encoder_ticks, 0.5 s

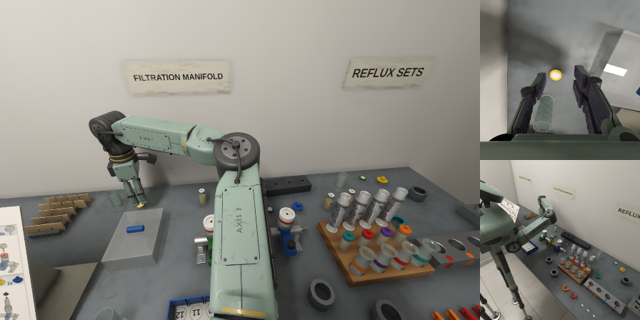R joints 11 108 -91 80 -72 92 142, 725 294 911, -1 -1 -100, -95 -30 1, 46. Torso joints 604. Base. Camera 245 -7 1353, 83 -7 -55, -8 -100 0
2170,3278,1010,2959,1232,3100,3663,46,604,0,0,2048

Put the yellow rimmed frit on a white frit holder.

2145,3268,998,2939,1221,3088,3664,46,604,0,0,2048
